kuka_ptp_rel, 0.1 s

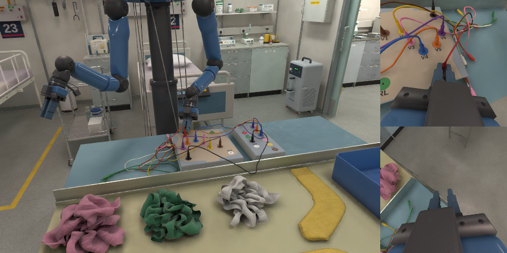R joints 42 3 122 0 -88 0, 432 -530 255, 45 -40 -80, -66 -75 0, 21. L joints -40 -31 110 -23 -32 30, 348 51 68, 70 -32 -65, -41 -91 0, 10. Torso joints 836. Base. Camera 1484 -136 630, -89 17 -42, 20 98 -3

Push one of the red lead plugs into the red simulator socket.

L: GRIP(20.9)
